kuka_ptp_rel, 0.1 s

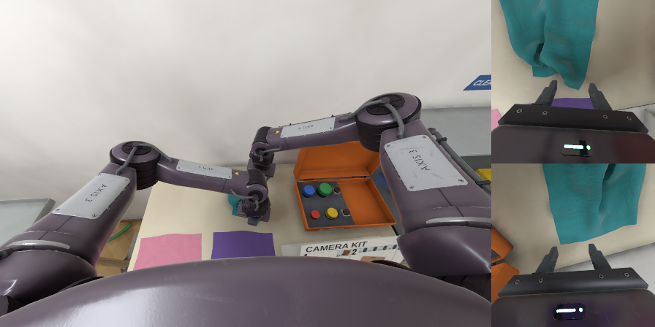R joints 89 16 -124 84 -54 -9 -6, 519 -91 76, 19 -4 -98, 26 97 1, 60. L joints 71 5 -109 96 -69 -30 165, 342 -48 57, 15 -4 -99, -25 -97 0, 62. Torso joints 833. Base. Head -3 54. Camera 129 -5 734, 58 -3 -82, -5 -100 0

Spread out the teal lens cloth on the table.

R: PTP_REL {A1 -1.56, A2 -0.75, A3 -0.53, A4 -2.07, A5 1.42, A6 -0.20, A7 -1.83}
L: PTP_REL {A1 -0.75, A2 -0.29, A3 -0.78, A4 -1.52, A5 1.49, A6 -0.20, A7 -1.36}
